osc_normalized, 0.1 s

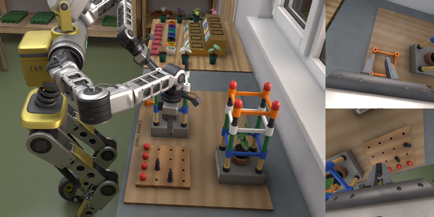R 397 -330 158, 0 1 -100, -31 -95 -1, 14. L 407 128 147, 66 -12 -74, -18 -98 0, 30. Base. Camera 221 -1229 854, 13 82 -56, 99 -14 3

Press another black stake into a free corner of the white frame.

[-0.006, 0.084, 0.126, 0.000, 0.000, 0.000, 1.00, 0.000, 0.000, 0.000, 0.000, 0.000, 0.000, 0.46, 0.000, 0.000, 0.000]
